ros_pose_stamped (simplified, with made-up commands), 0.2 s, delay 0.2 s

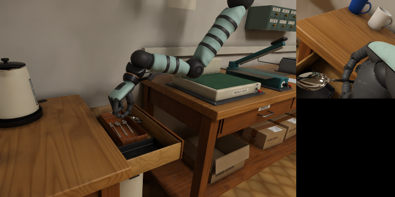R 595 22 843, -4 12 -99, 98 19 -2, 0, tips 15 39 108, 21 54 109, 5 45 63, -12 42 56, -28 40 51. Base. Camera 855 611 1161, -50 -80 -35, -86 51 4
pose: {position: {x: 0.5948, y: 0.0215, z: 0.8426}, orientation: {x: -0.634, y: -0.771, z: -0.033, w: 0.053}}
gripper: {position: 0.0000}
thumb: {thumb_x: 0.0148, thumb_y: 0.0389, thumb_z: 0.1079}
index: {index_x: 0.0215, index_y: 0.0537, index_z: 0.1088}
middle: {middle_x: 0.0050, middle_y: 0.0446, middle_z: 0.0633}
ring: {ring_x: -0.0117, ring_y: 0.0420, ring_z: 0.0563}
little: {little_x: -0.0276, little_y: 0.0396, little_z: 0.0513}
base: {forward: 0.0000, left: 0.0000, turn_left: 0.000}

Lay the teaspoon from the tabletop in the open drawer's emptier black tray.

pose: {position: {x: 0.5674, y: 0.0478, z: 0.8304}, orientation: {x: -0.514, y: -0.854, z: -0.022, w: 0.072}}
thumb: {thumb_x: 0.0172, thumb_y: 0.0458, thumb_z: 0.1050}
index: {index_x: 0.0210, index_y: 0.0479, index_z: 0.1052}
middle: {middle_x: 0.0050, middle_y: 0.0441, middle_z: 0.0634}
ring: {ring_x: -0.0115, ring_y: 0.0413, ring_z: 0.0567}
little: {little_x: -0.0274, little_y: 0.0397, little_z: 0.0512}
base: {forward: 0.0000, left: -0.0001, turn_left: 0.000}
